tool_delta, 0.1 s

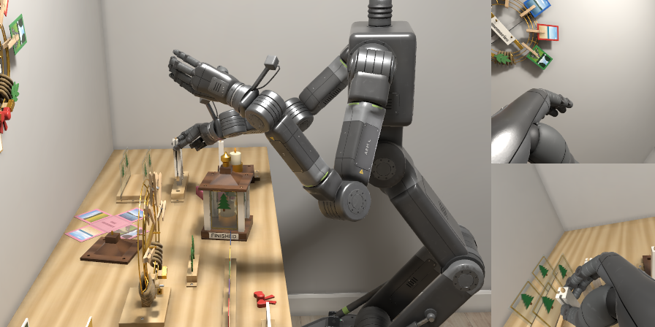R -218 581 1915, -84 55 -1, -1 0 100, 11, tips 15 32 124, 24 57 126, 7 59 125, -10 42 56, -22 41 51. L -114 261 1528, -36 -18 92, 85 36 40, 96, tips 15 12 123, 21 -106 124, 4 -106 125, -13 -107 122, -28 -104 102. Base. Camera 752, -1 32 95, 100 2 0

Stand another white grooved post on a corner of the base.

R537506472504501497489t502516495i498490497m499493497r500500500l501499501 L500500500500500500500
